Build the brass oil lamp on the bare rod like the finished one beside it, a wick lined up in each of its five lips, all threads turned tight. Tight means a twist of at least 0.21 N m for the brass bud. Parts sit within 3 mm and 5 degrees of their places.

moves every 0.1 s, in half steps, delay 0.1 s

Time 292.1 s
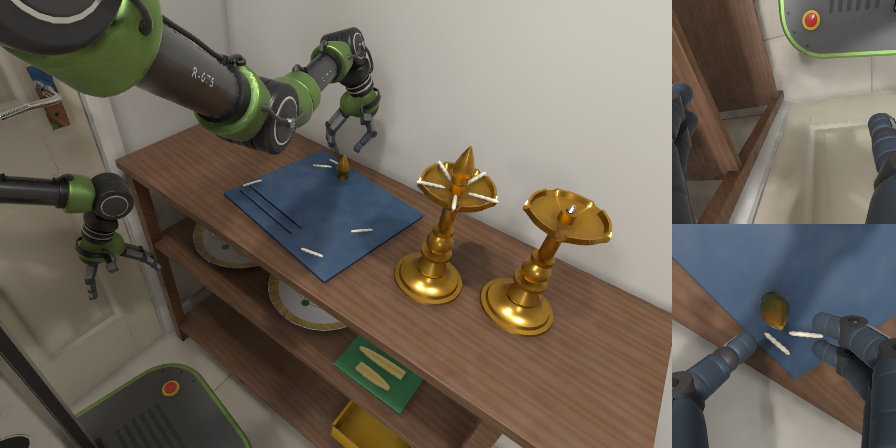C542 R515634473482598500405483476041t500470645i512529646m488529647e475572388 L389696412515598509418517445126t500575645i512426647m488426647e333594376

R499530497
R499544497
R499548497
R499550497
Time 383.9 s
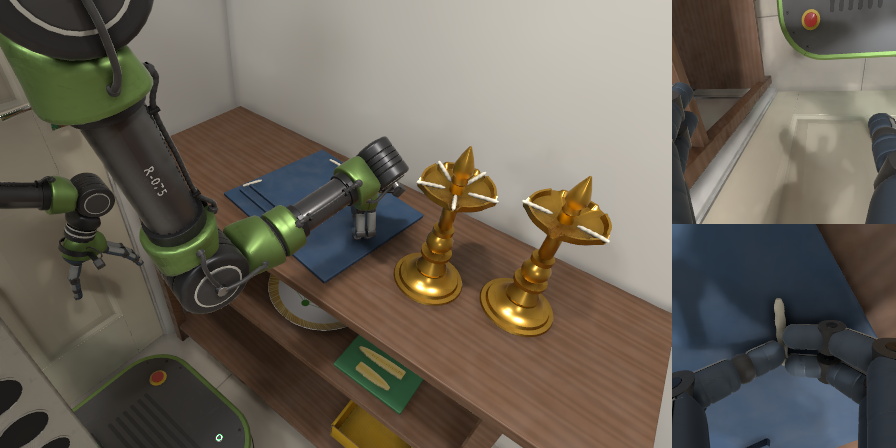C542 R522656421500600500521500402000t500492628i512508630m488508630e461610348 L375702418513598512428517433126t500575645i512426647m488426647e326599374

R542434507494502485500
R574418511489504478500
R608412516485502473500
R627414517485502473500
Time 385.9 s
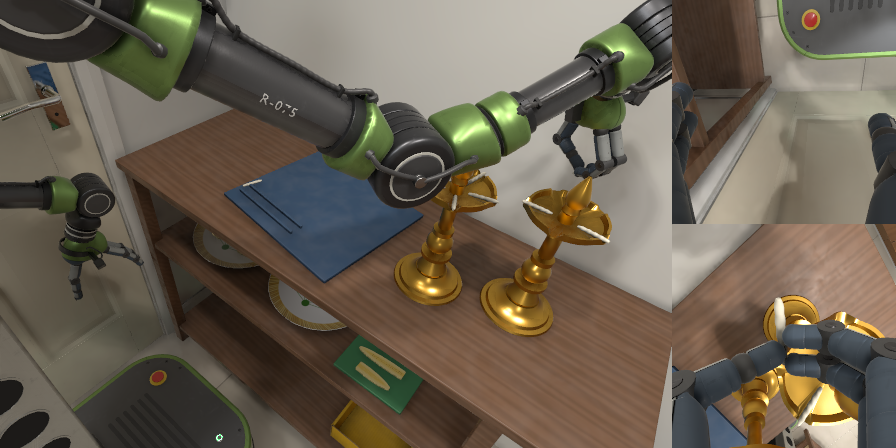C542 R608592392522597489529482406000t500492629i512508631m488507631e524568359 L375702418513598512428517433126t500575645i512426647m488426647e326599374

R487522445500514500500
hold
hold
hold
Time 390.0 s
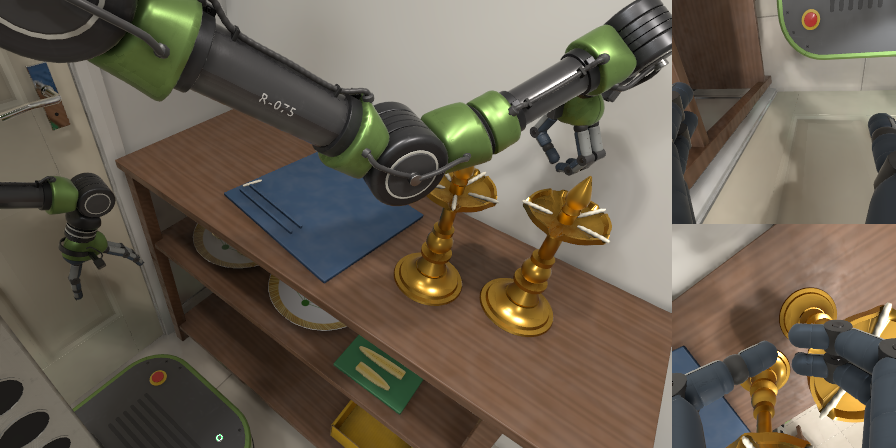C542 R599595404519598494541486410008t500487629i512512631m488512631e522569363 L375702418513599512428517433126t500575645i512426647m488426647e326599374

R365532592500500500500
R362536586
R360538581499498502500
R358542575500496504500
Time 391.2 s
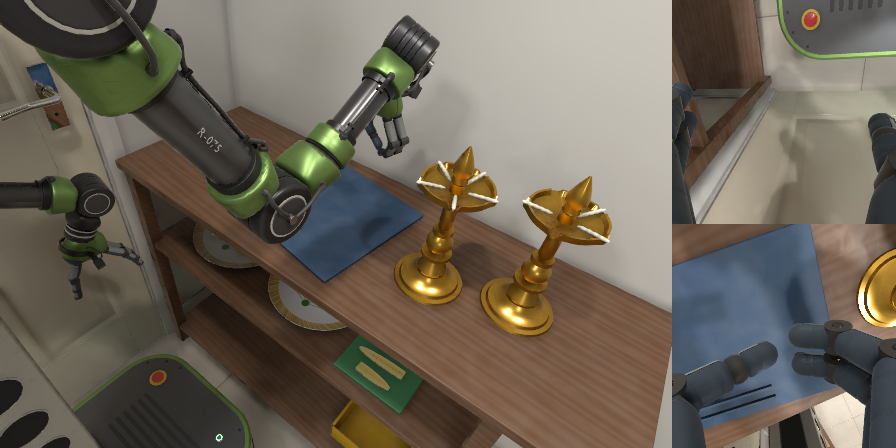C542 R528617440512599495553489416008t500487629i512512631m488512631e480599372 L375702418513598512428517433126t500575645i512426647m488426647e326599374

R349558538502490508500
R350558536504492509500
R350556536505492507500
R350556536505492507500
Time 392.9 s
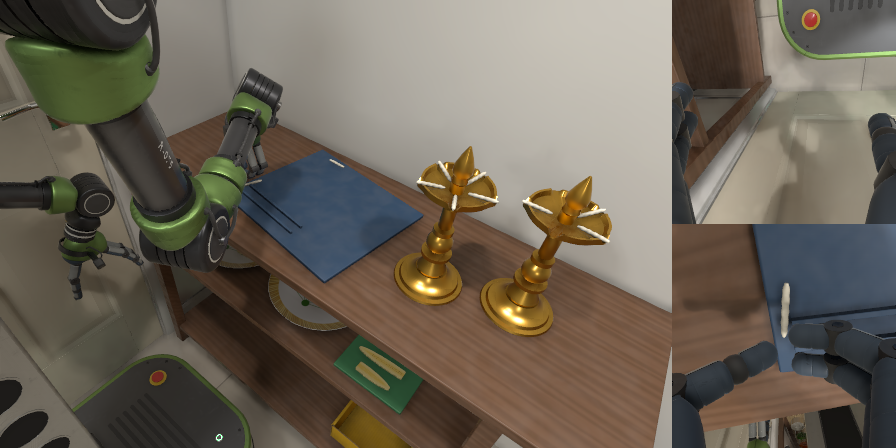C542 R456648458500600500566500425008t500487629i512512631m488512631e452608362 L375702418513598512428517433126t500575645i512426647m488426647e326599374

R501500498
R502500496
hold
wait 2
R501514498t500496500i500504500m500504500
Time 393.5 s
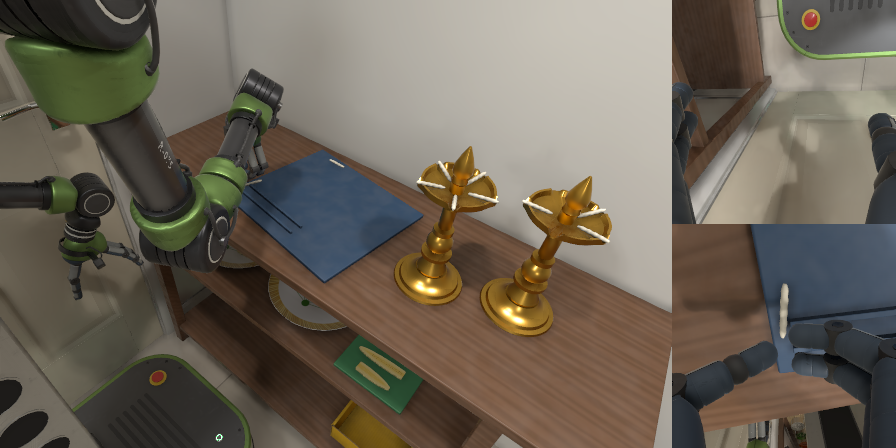C542 R456648458500600500566500425008t500487629i512512631m488512631e452608362 L375702418513598512428517433126t500575645i512426647m488426647e326599374

R501528498500498500500t500495500i500505500
R501542498t500496500
R501544498
R501538498
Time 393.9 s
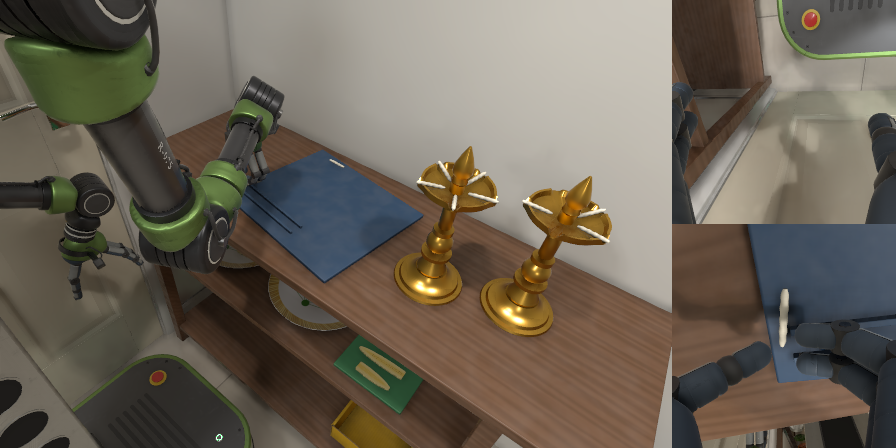C542 R456653458500600500567500426016t500483629i512516631m488516631e452608361 L375702418513598512428517433126t500575645i512426647m488426647e326599374

R501530498
hold
R499508497
hold
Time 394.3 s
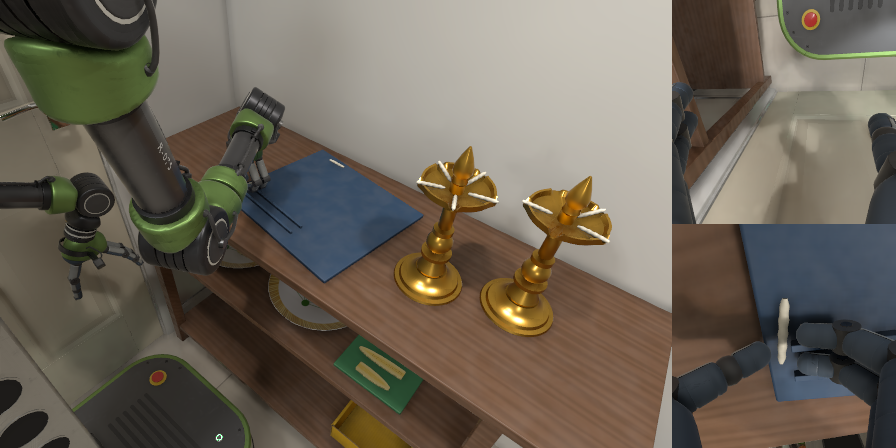C542 R457657458500600500567500426017t500482629i512517631m488516631e452608361 L375702418513598512428517433126t500575645i512426647m488426647e326599374

hold
hold
Rt500504500i500495499m500495499
Rt500505500
Rt500505500i500495500m500495500
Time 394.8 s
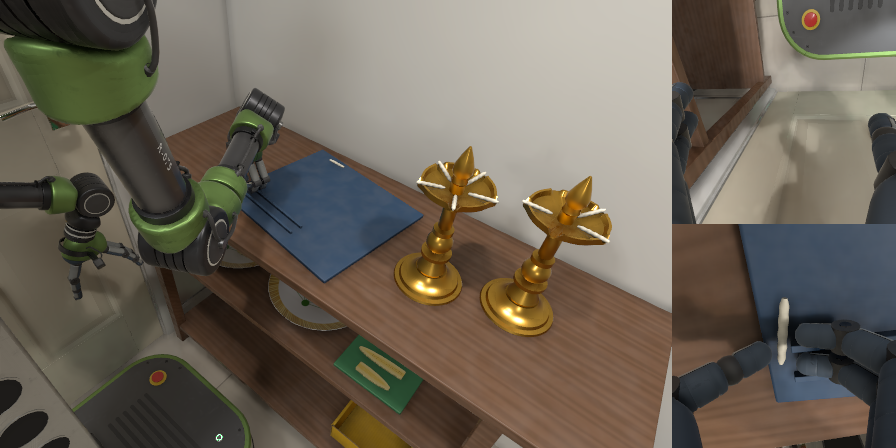C542 R457658458500600500567500426013t500484629i512515631m488514631e452608360 L375702418513598512428517433126t500575645i512426647m488426647e326599374

Rt500505500i500495500m500495500
Rt500505500i500495500m500495500
R501500498500498500500t500505500i500495500m500495500
Rt500505500i500495500m500495500
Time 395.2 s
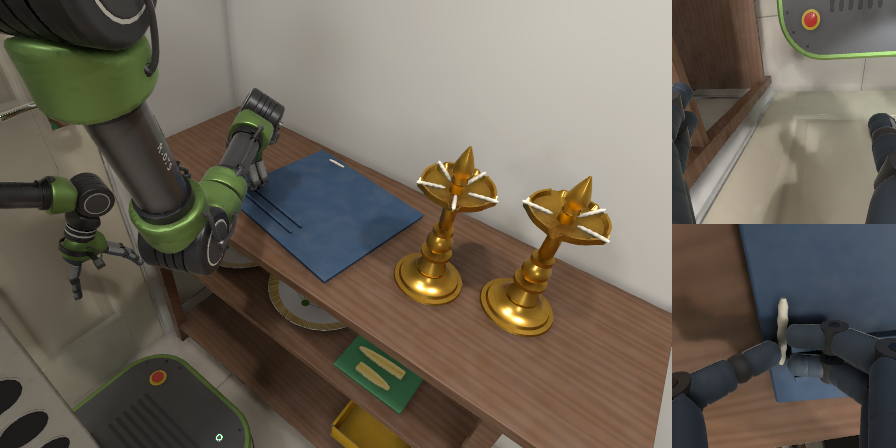C542 R457658458500600500567500426001t500490629i512509630m488508631e452608360 L375702418513598512428517433126t500575645i512426647m488426647e326599374

R501498498t500500499i500500499m500500499
R498492499t500501498i500499498m500498498
R499482497t500502498i500498498
R502472496499496497500m500498499
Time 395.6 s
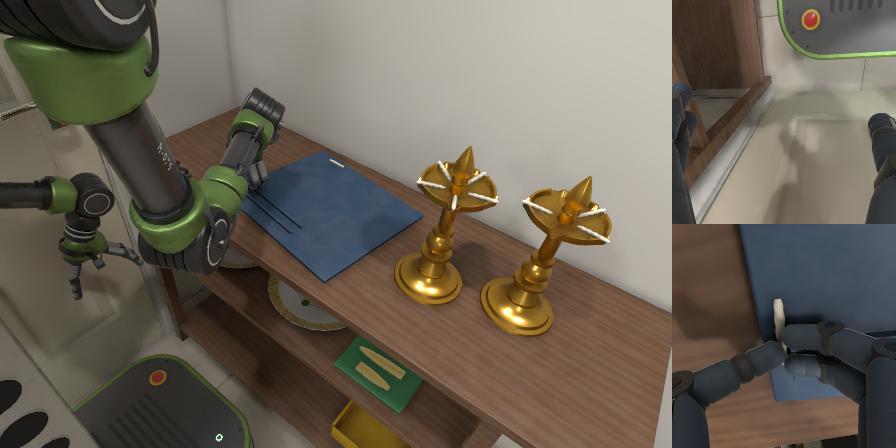C542 R457657458500600500568500426000t500492628i512507630m488507630e452608361 L375702418513598512428517433126t500575645i512426647m488426647e326599374

R508466490495488493500
R520464479490470481500t500501500m500499500
R535466465483452468500t500501500i500499500m500499500
R550470450479432454500
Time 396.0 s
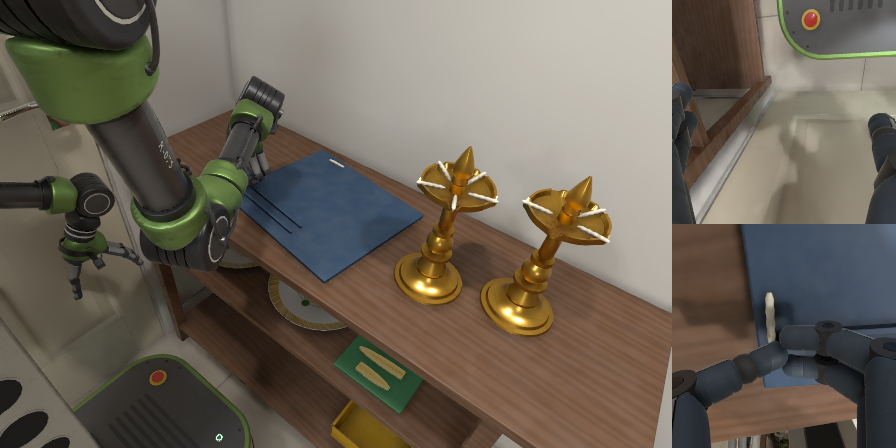C542 R459652456507600497574493433000t500494628i512506629m488505629e453608362 L375702418513598512428517433126t500575645i512426647m488426647e326599374

R562474441479420447500t500501500m500499500
R569476433482410442500i500499500
R574478427486408442500m500499500
R576476423492404443500t500501499m500498499
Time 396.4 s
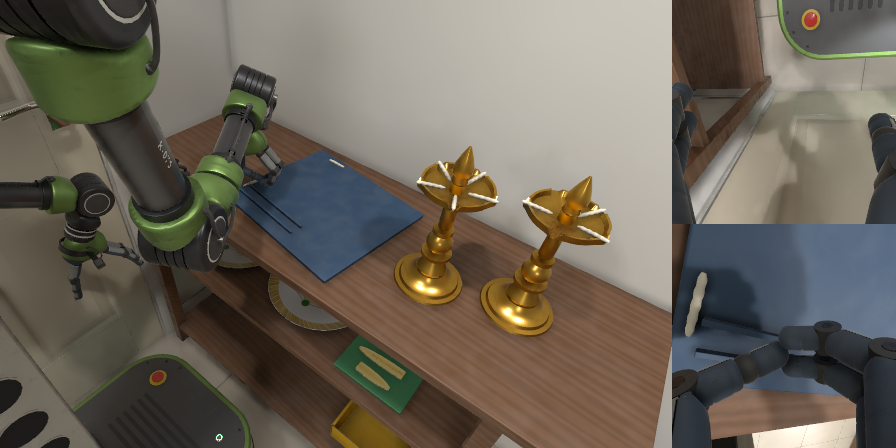C542 R470647447538592498589463474000t500494628i512505629m488505630e452608361 L375702418513598511428517433126t500575645i512426647m488426647e326599374

R580474421495402447500t500502499i500499500
R583468420496398452500
R585462419495398456500t500500501i500500501m500500501
R588454418494396460500
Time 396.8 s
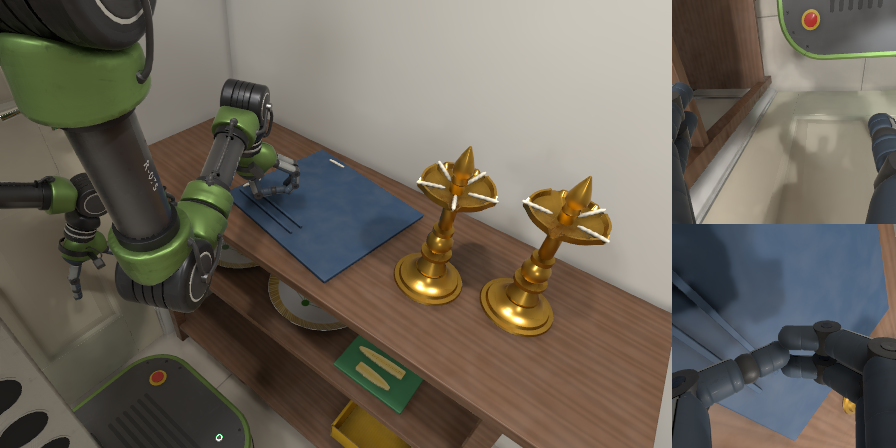C542 R484642435558578525574438523000t500495628i512505630m488504629e450611346 L375702418513598512428517433126t500575645i512426647m488426647e326599374

R588444418492396461500m500499500
R589432417488394464500t500502499i500498499m500498499
R588420414484396464500
R588408414482398463500t500503499i500498499m500498499
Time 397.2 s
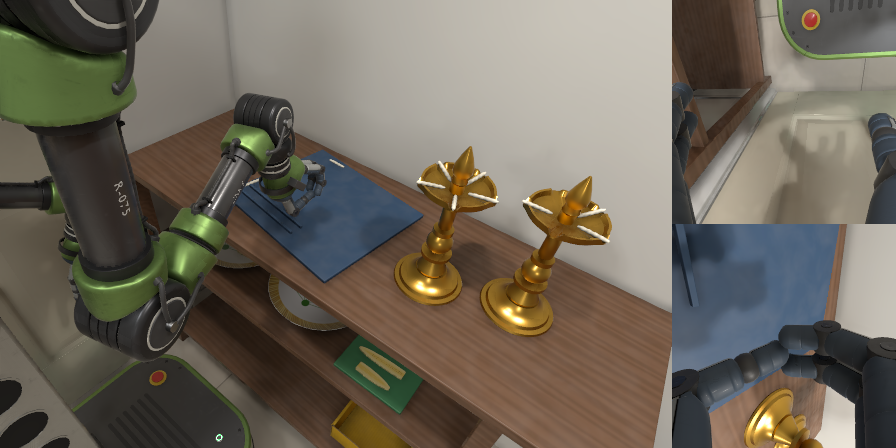C542 R499633422548568555533428560000t500495629i512505630m488504630e445611330 L375702418513598512428517433126t500575645i512426647m488426647e326599374

R587400413478404461500t500501500i500499500m500499500
R585392412476410460500
R585390412475418459500
R590390410473426458500
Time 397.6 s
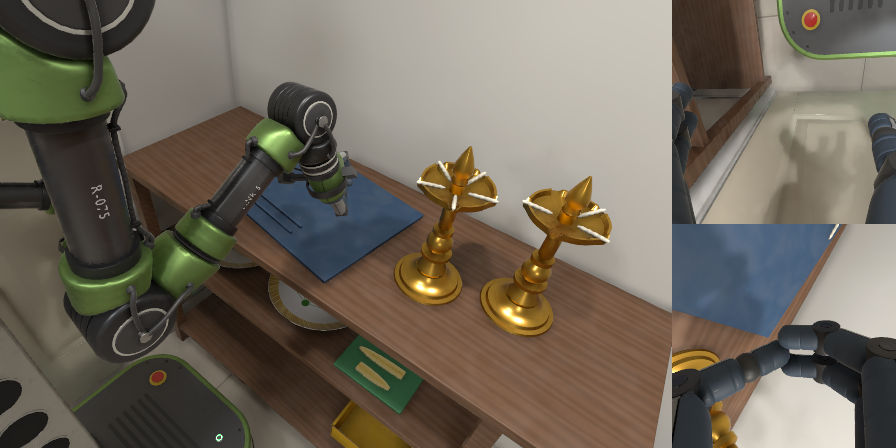C542 R513616408527567569480434572000t500495629i512505630m488504631e441611330 L375702418513598512428517433126t500575645i512426647m488426647e326599374

R594394412473432458500
R603404413471440461500
R612416413469446465500
R624432415466454470500
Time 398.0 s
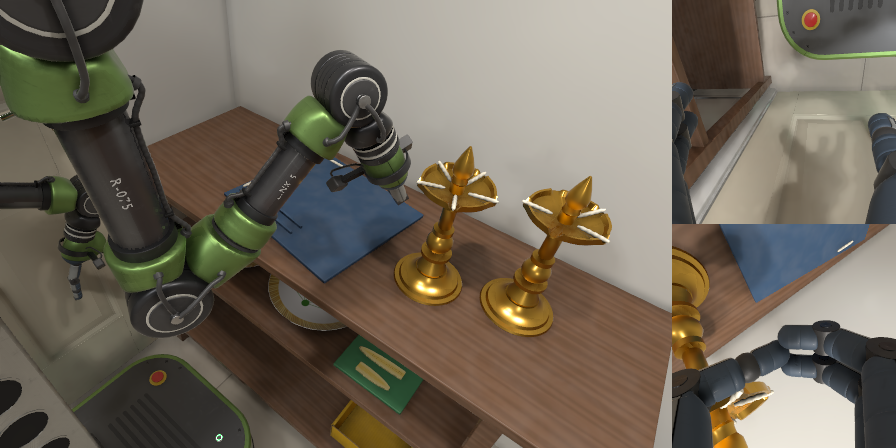C542 R528599394516573567440454565000t500495629i512505630m488504631e451611340 L375702418513598512428517433126t500575645i512426647m488426647e326599374

R632448417462462477500
R641466427458470486500
R647480432450478495500
R652492444445484509500
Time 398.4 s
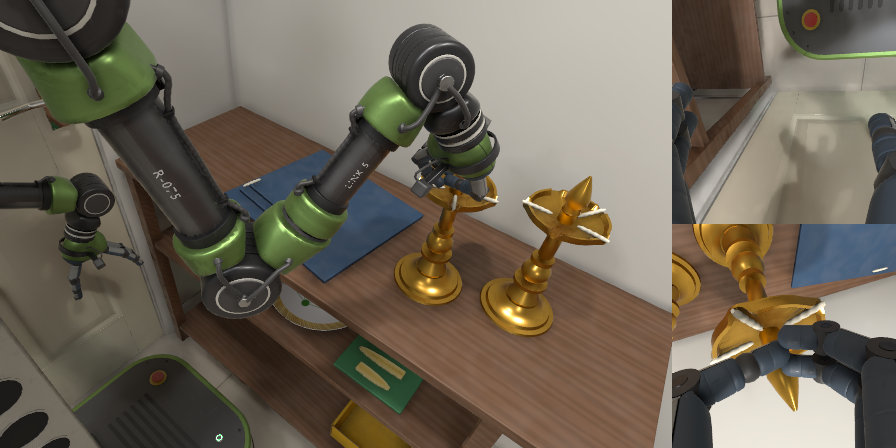C542 R551591380512584553422475557000t500495629i512505630m488504631e474607345 L375702418513598512428517433126t500575645i512426647m488426647e326599374

R654498452440490522500
R649504465438498534500
R641508475440504542500
R621514484447508542500
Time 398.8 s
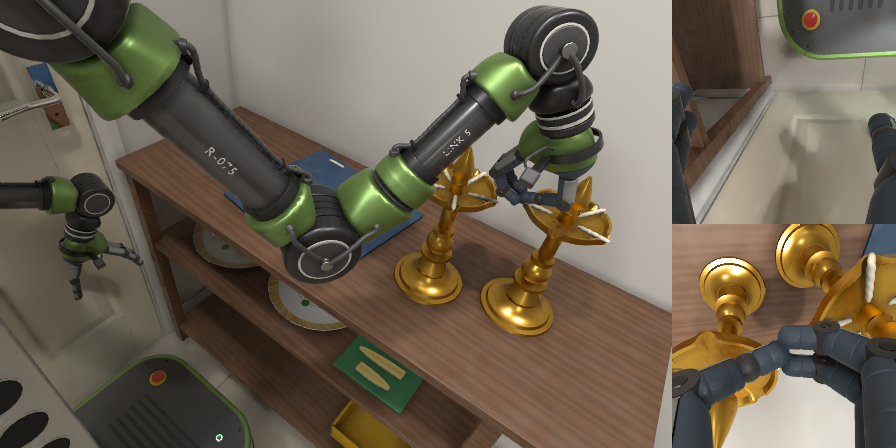C542 R576592372497597522421484559000t500495629i512505630m488504631e499595352 L375702418513598512428517433126t500575645i512426647m488426647e326599374

R595520488458510539500
R560518494472508526500
R528512499483506514500
R506504501
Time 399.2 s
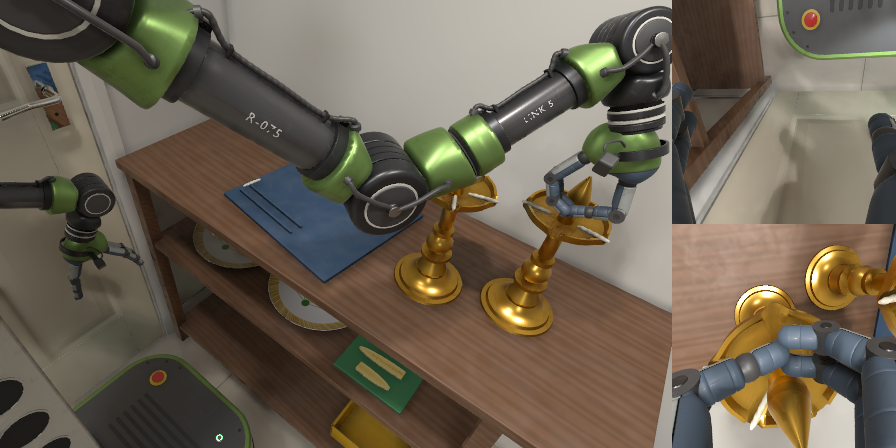C542 R592595369477597501427482566000t500495629i512505630m488504631e517578358 L375702418513599512428517433126t500575645i512426647m488426647e326599374

hold
hold
hold
hold
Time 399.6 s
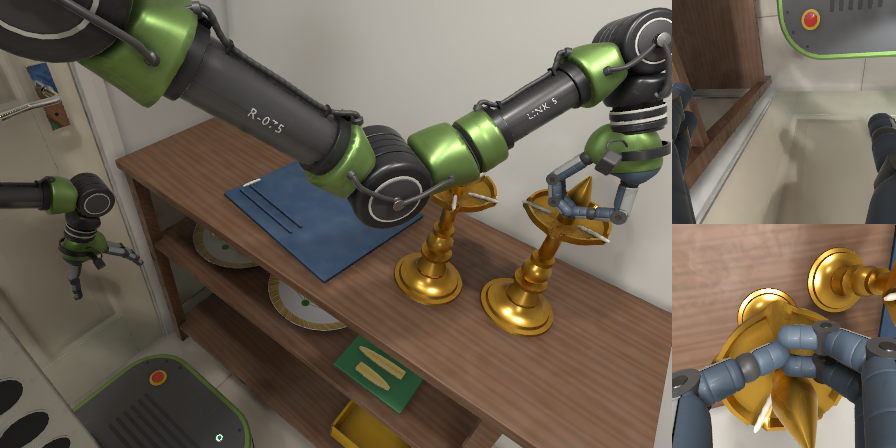C542 R592595369476597499428483567000t500495629i512505630m488504631e518576359 L375702418513598512428517433126t500575645i512426647m488426647e326599374

hold
R495498502
hold
hold
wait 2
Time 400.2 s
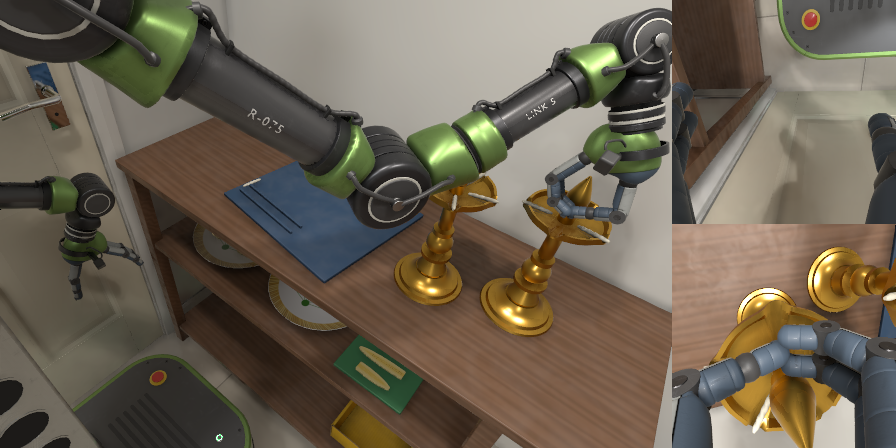C542 R592595370476597499428483567000t500495629i512505630m488504631e518576359 L375702418513598512428517433126t500575645i512426647m488426647e326599374

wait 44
R477484501509496491500
R452470504518492480500t500497500i500503500m500503500
R416468508533488465500t500491500i500509500m500509500
R388474514544486458500t500488500i500511500m500512500
R363484521554488456500
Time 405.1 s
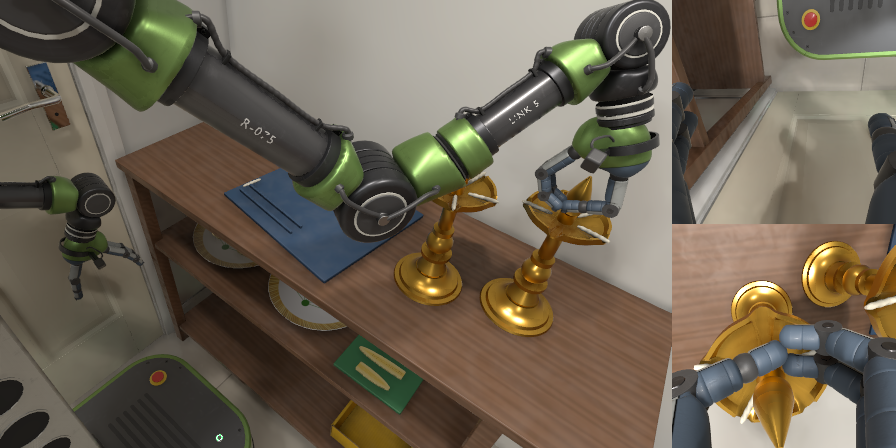C542 R586592371485599507424485563000t500492629i512507630m488507631e513583357 L375702418513599512428517433126t500575645i512426647m488426647e326599374

R348492531559492459500
R342498543559500471500
R344502556558506482500
R349508568555514496500
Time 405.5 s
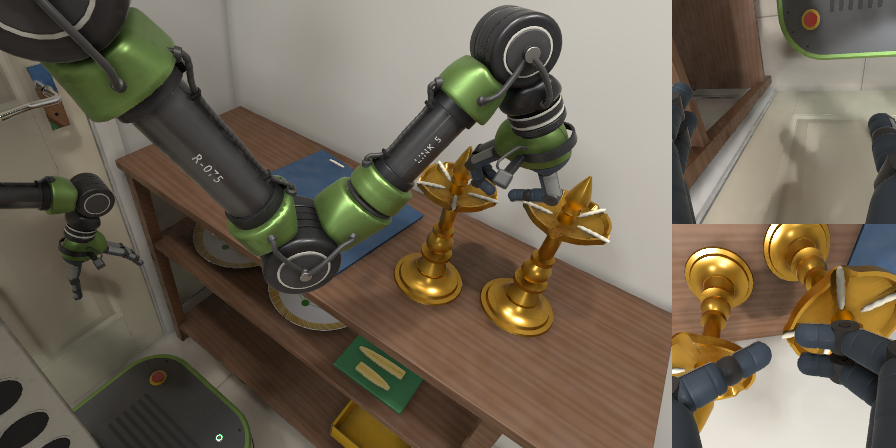C542 R564591376508593537418485555016t500483629i512516630m488516631e489601349 L375702418513598512428517433126t500575645i512426647m488426647e326599374

R355514578549520506500
R362526586543528517500
R369540590539536524500
R379558591536546531500
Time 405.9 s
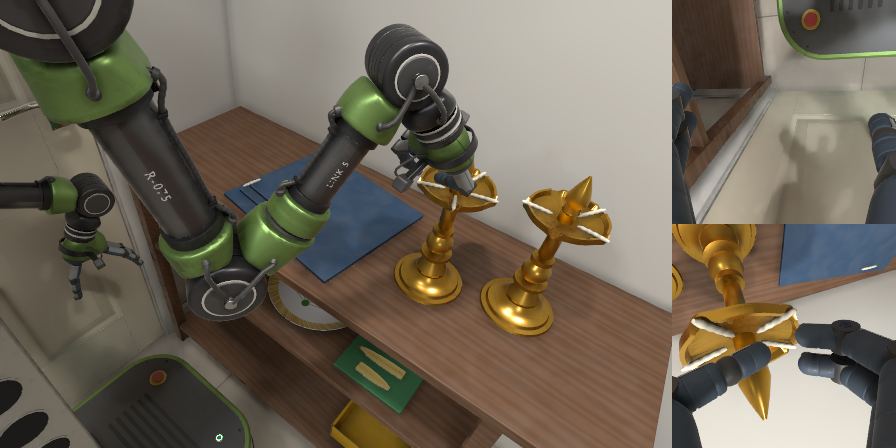C542 R539592388514578561423470557017t500482629i512516630m488517631e466609345 L375702418513598512428517433126t500575645i512426647m488426647e326599374

R388576591533552536500
R398590590529560539500
R406602588528566540500
R412608586527576542500
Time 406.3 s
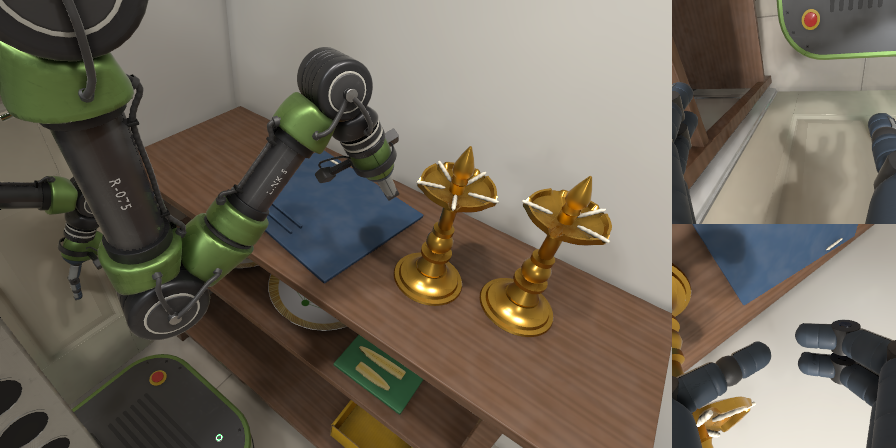C542 R520603404519569570449446567017t500482629i512516630m488517631e448611338 L375702418513598512428517433126t500575645i512426647m488426647e326599374

R415612584527584542500
R415610584525592541500
R415604581524596540500
R411592579522600539500
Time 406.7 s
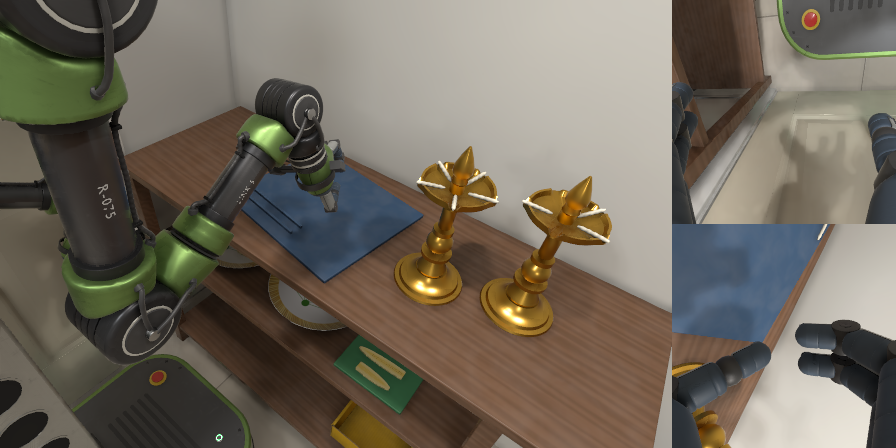C542 R506621418536564568497428570017t500482629i512516630m488517631e442611329 L375702418513598512428517433126t500575645i512426647m488426647e326599374

R412578577517604539500
R411564574513604539500
R411552574510604540500
R412542573507604541500
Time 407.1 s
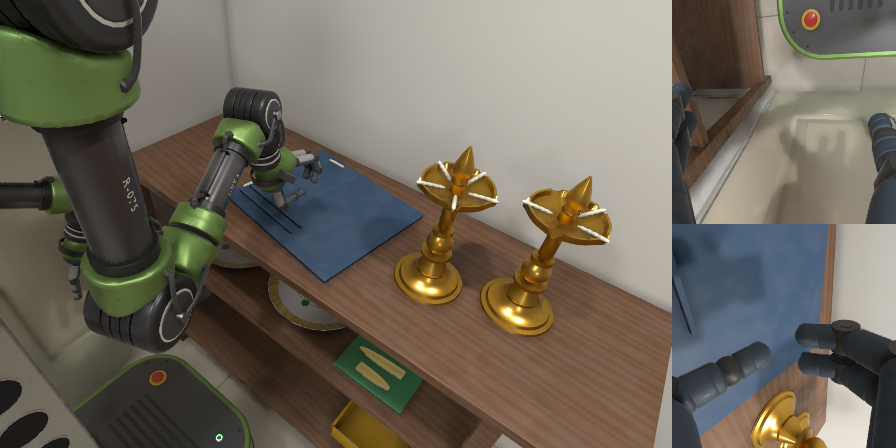C542 R492634430557568547549427547017t500482629i512516630m488517631e447611334 L375702418513598512428517433126t500575645i512426647m488426647e326599374

R414532574505602544500
R417524573503600549500
R420518570504598555500
R425514566507596558500
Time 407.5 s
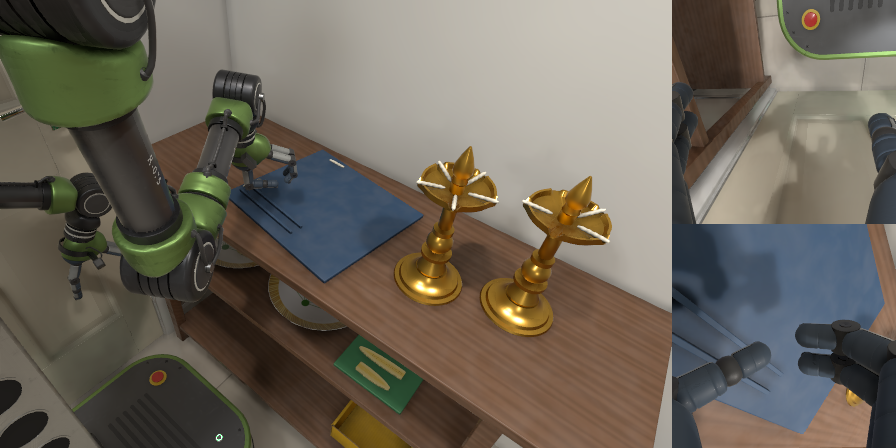C542 R478641442557581514581442505017t500482629i512516630m488517631e450610352 L375702418513598512428517433126t500575645i512426647m488426647e326599374

R427512563510594560500
R432510558516590562500
R436512554522584560500
R448514545524572552500
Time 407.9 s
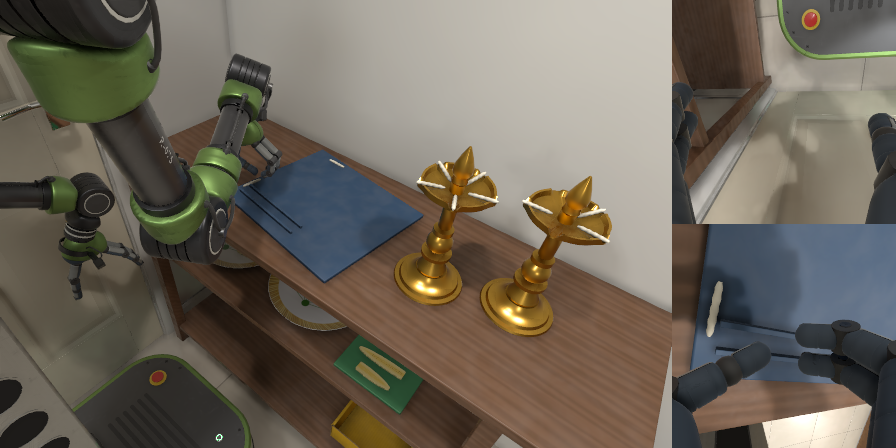C542 R464644452529595493585471456017t500482629i512516630m488517631e452607365 L375702418513598512428517433126t500575645i512426647m488426647e326599374

R461518533521556541500
R476516519515536527500
R489510508
hold
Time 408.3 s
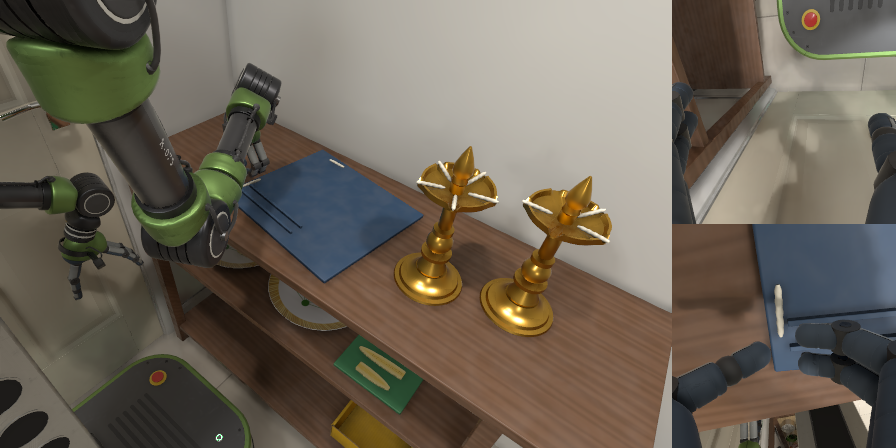C542 R456647459502600498568498426017t500482629i512516630m488517631e452608363 L375702418513598512428517433126t500575645i512426647m488426647e326599374

hold
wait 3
R502500496
hold
hold
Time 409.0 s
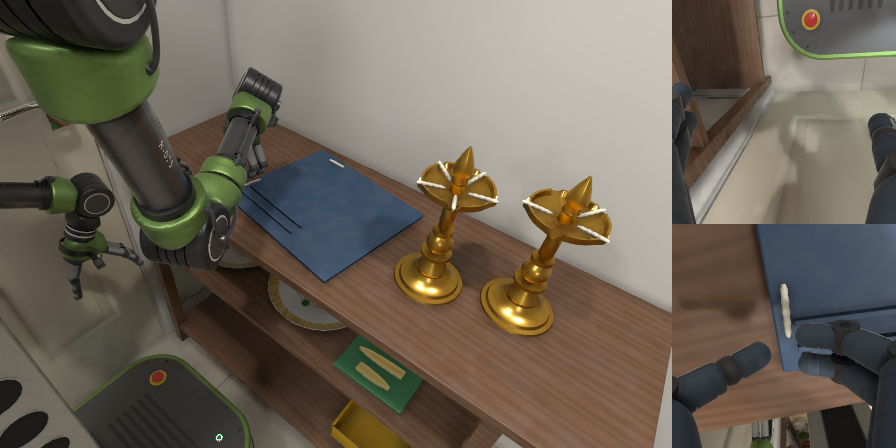C542 R456647459500600500566500424017t500482629i512516630m488517631e452608362 L375702418513598512428517433126t500575645i512426647m488426647e326599374

hold
R500514496
R501528494
R501542494
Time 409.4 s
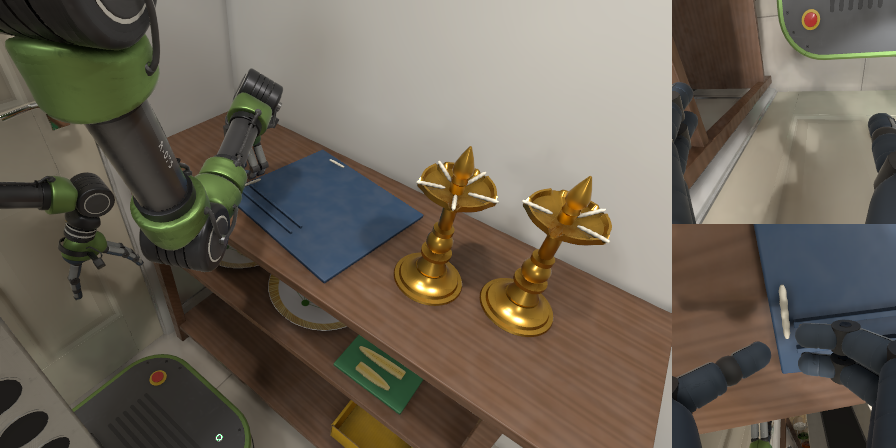C542 R456649459500600500566500425017t500482629i512516630m488517631e452608362 L375702418513598512428517433126t500575645i512426647m488426647e326599374

R502544496
R502540496
R501530498
R499518497
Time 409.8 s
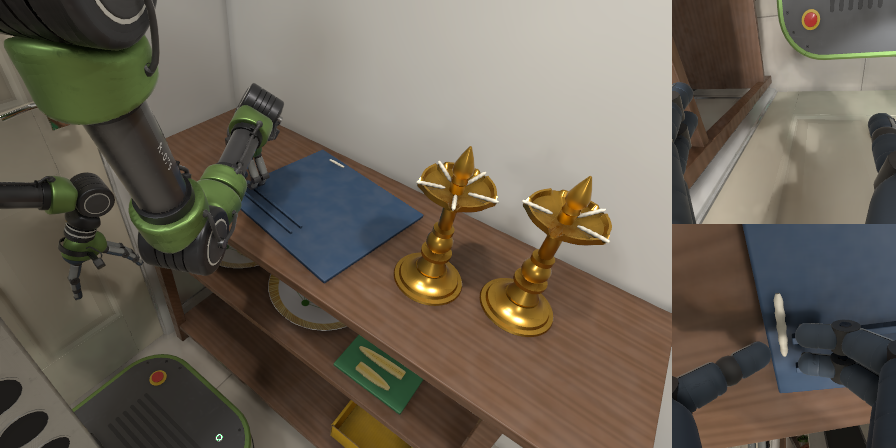C542 R456656458500600500566500424017t500482629i512516630m488517631e452608361 L375702418513598512428517433126t500575645i512426647m488426647e326599374

hold
R499502497
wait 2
R501500498500498500500t500504500i500495500m500495500
hold
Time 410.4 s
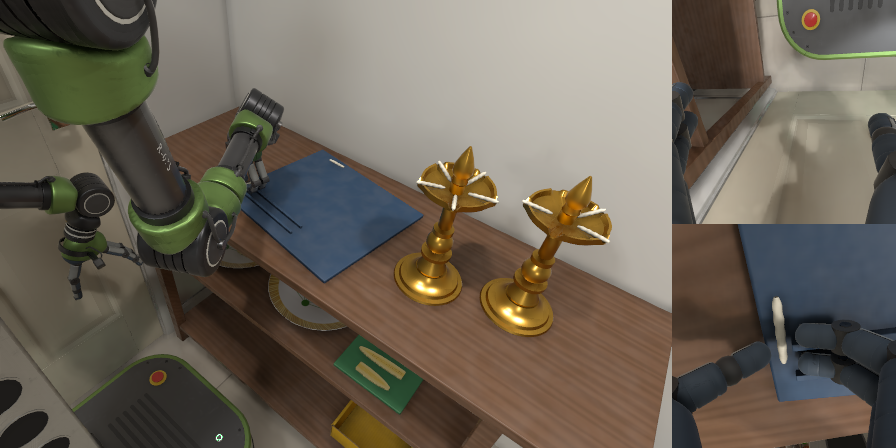C542 R456657458500600500566500425017t500482629i512516630m488517631e452608360 L375702418513598512428517433126t500575645i512426647m488426647e326599374

Rt500504500i500495500m500495500
Rt500505500i500495500m500495500
Ri500495500m500495500
Rt500504500i500495500m500495500
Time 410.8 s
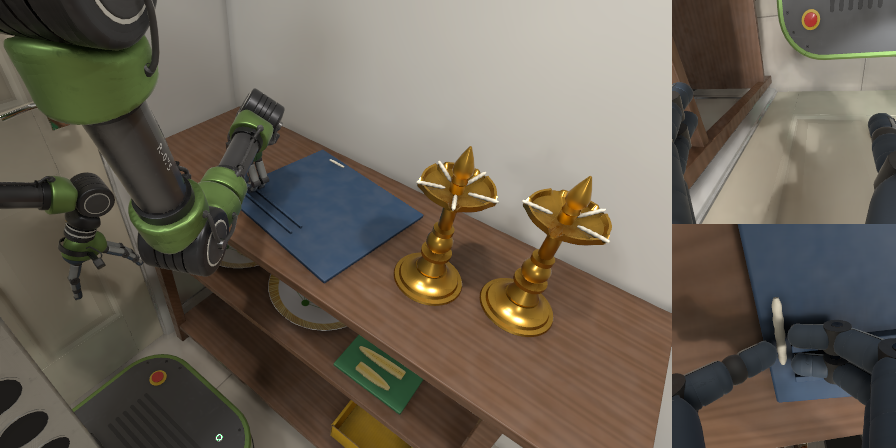C542 R456658458500600500566500425007t500487629i512511631m488511631e452608360 L375702418513598512428517433126t500575645i512426647m488426647e326599374

Rt500505500i500495500m500495500
R498498499m500496500
R498490499t500500499i500499499m500499499
R499482497500498500500t500502498i500497498m500498498
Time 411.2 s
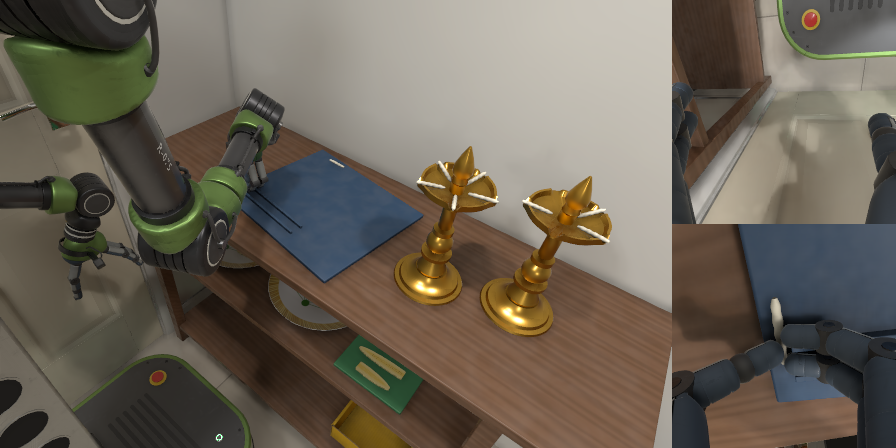C542 R456658458500600500566500425000t500491630i512507632m488507632e452608360 L375702418513598512428517433126t500575645i512426647m488426647e326599374

R505472496497494496500i500497497m500497497
R509466491495488493500t500503498i500497498m500497498
R522464480488472480500t500503499
R535466465483452468500
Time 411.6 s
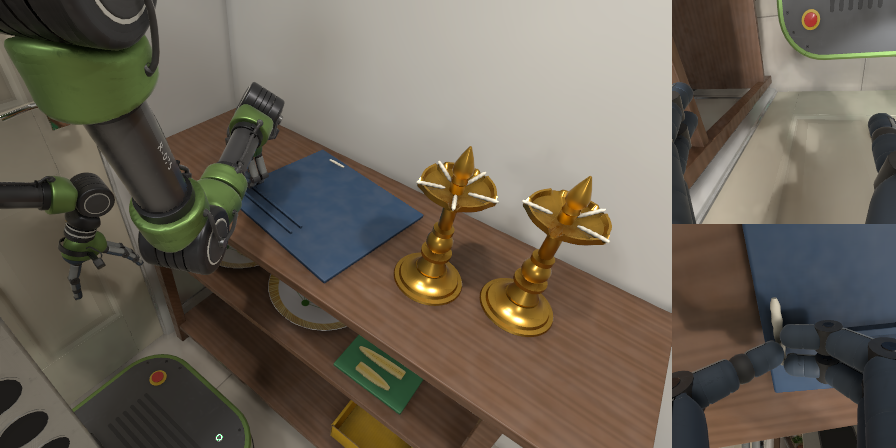C542 R457654458502600499568498427000t500491629i512506631m488507631e452608361 L375702418513598512428517433126t500575645i512426647m488426647e326599374

R550468450479432454500
R562472441479420447500
R569474433482412442500
R573476429484408441500
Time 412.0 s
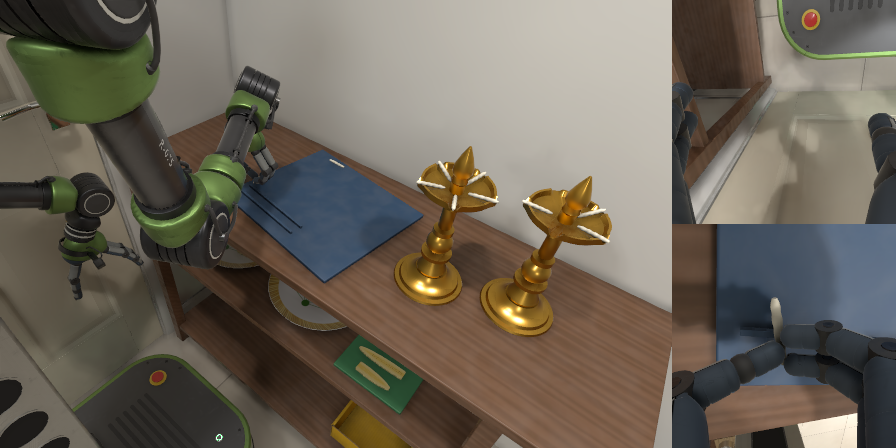C542 R465649451525597494585475454000t500492629i512506631m488507631e452608363 L375702418513598512428517433126t500575645i512426647m488426647e326599374

R577474426491404442500
R581472423493402446500
R585468421495400451500
R586462417496398454500
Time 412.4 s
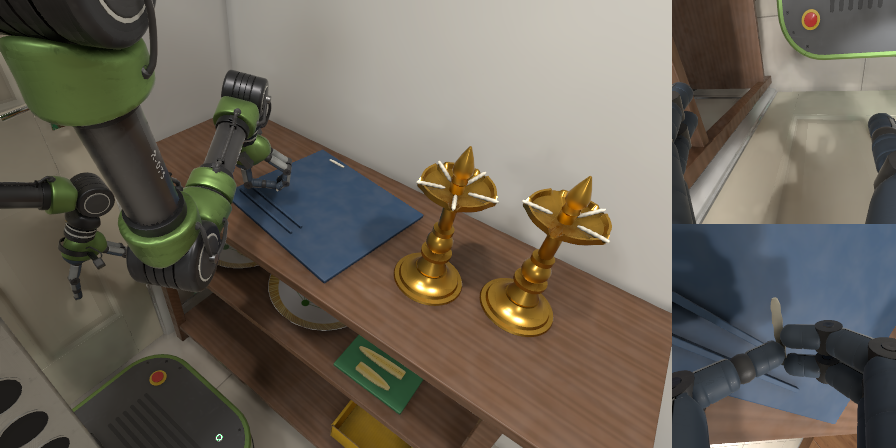C542 R479644440555583512583445504000t500492629i512506631m488507631e450610352 L375702418513598512428517433126t500575645i512426647m488426647e326599374

R589452417494396458500
R589442417492396461500
R589430417486396463500
R589418417484396464500
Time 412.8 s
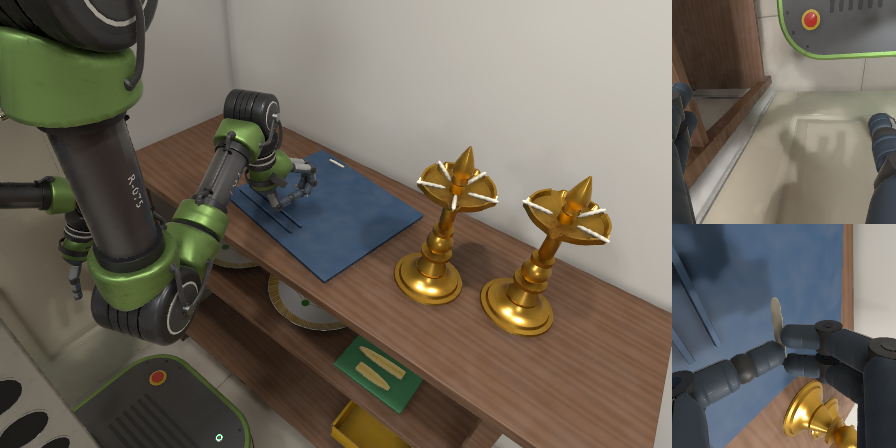C542 R494637427556570544551428547000t500492629i512506631m488507631e446611333 L375702418513598512428517433126t500575645i512426647m488426647e326599374

R588406414480400462500
R587398413476404461500
R588392411475412459500
R587390413475418459500t500502499i500496497
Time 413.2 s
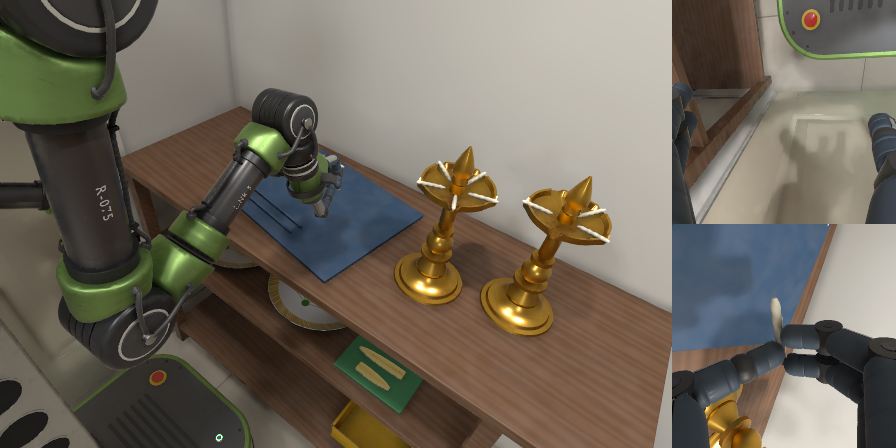C542 R508622414537565566500429570000t500492629i512506631m488507631e441610328 L375702418513598512428517433126t500575645i512426647m488426647e326599374

R591392413475426459500
R596396413472432460500
R605406412471440461500
R613416411469446465500
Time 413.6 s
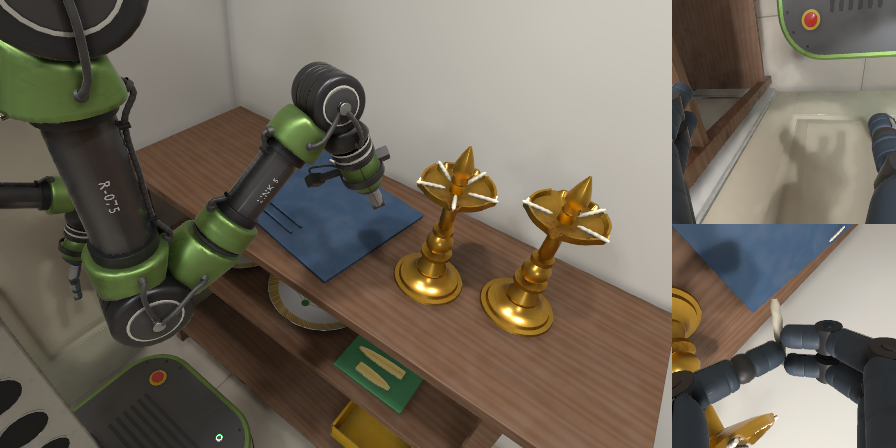C542 R522604400521569570453444569000t500492629i512506631m488507631e447611337 L375702418513598512428517433126t500575645i512426647m488426647e326599374

R623434413466454470500
R631452415461460476500
R641470422455468487500
R645482431450476495500
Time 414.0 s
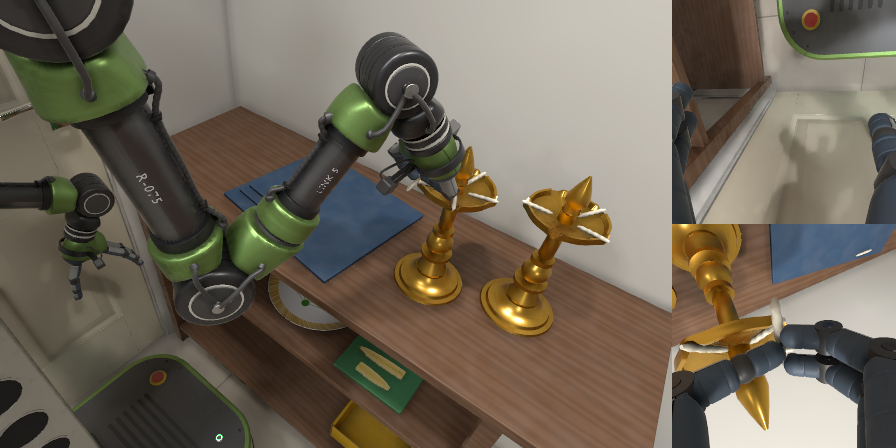C542 R542593385514578561426467559000t500492629i512506631m488507631e468609344 L375702418513598512428517433126t500575645i512426647m488426647e326599374

R651492441444484510500
R652500451440490522500
R650506464438498534500
R641510475437502543500
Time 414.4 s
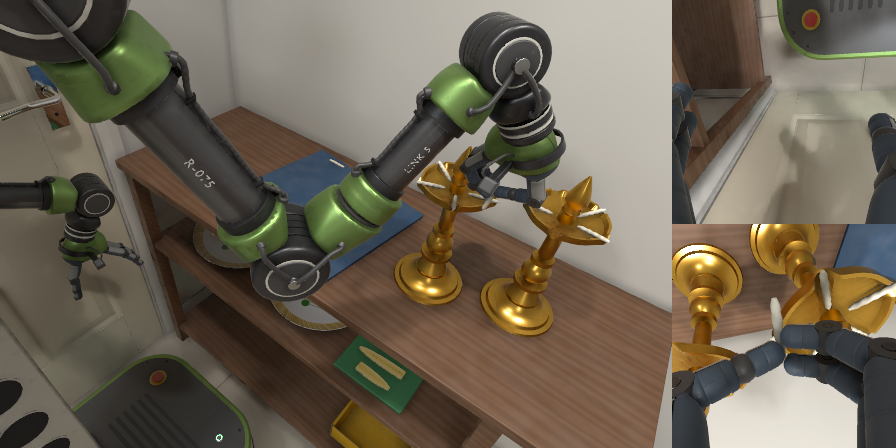C542 R567591374505593537420482557000t500492629i512506631m488507631e493599349 L375702418513598512428517433126t500575645i512426647m488426647e326599374

R618516485446506544500
R592520491456508539500
R557518495470508525500
R526510498484506512500
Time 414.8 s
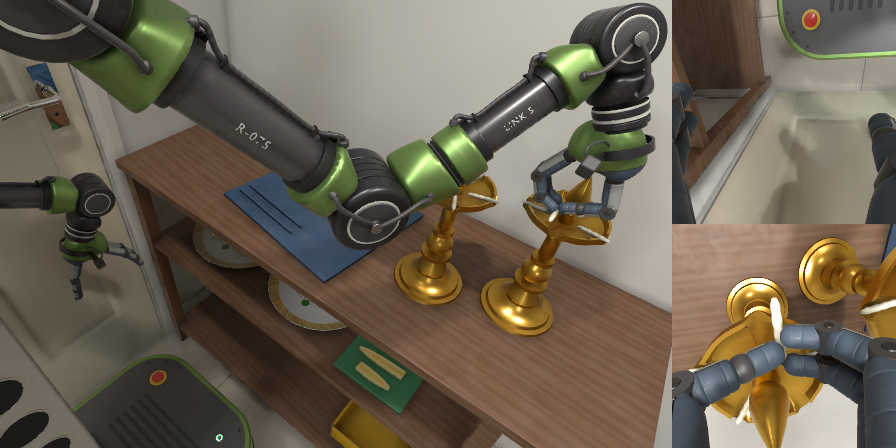C542 R588594370482598506425482564000t500492629i512506631m488507631e515581357 L375702418513599512428517433126t500575645i512426647m488426647e326599374

R506504501
hold
hold
hold
